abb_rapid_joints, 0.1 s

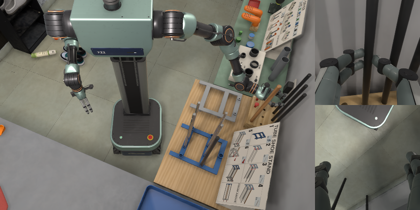R joints -53 11 130 7 -76 -23, 134 -261 58, 0 0 -100, 87 49 0, 126, tips 0 -75 146, 12 74 147, -12 74 147. L joints -40 53 57 104 53 80, 201 854 186, 51 86 0, 86 -51 0, 9, tips 0 15 145, 12 -12 146, -12 -12 146. Torso joints 817. Base. Camera 845 185 1334, -48 0 -88, -1 100 0
T_ROB_R: MoveAbsJ [-53.4,10.5,130.4,6.8,-76.4,-22.6], vmax, fine, tool0;
T_ROB_R: g_MoveTo 126.1;
T_ROB_R: Set_thumb [0.0,-74.9,145.6];
T_ROB_R: Set_index [11.5,73.7,146.7];
T_ROB_R: Set_middle [-11.5,73.7,146.7];
T_ROB_L: MoveAbsJ [-40.0,52.9,56.6,103.7,53.3,79.9], vmax, fine, tool0;
T_ROB_L: g_MoveTo 9.4;
T_ROB_L: Set_thumb [0.0,14.8,145.2];
T_ROB_L: Set_index [11.5,-11.7,146.4];
T_ROB_L: Set_middle [-11.5,-11.9,146.4];
Set_torso [816.7];
Set_base [0.0,0.0,0.0];

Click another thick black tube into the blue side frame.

T_ROB_R: MoveAbsJ [-53.4,10.7,130.4,6.9,-76.4,-22.6], vmax, fine, tool0;
T_ROB_R: Set_index [11.5,73.6,146.8];
T_ROB_R: Set_middle [-11.5,73.6,146.8];
T_ROB_L: MoveAbsJ [-53.8,62.6,68.5,118.9,60.5,77.6], vmax, fine, tool0;
T_ROB_L: g_MoveTo 0.0;
T_ROB_L: Set_thumb [0.0,-12.9,129.6];
T_ROB_L: Set_index [11.5,10.2,135.6];
T_ROB_L: Set_middle [-11.5,8.8,135.8];
Set_base [-0.1,-0.1,0.0];
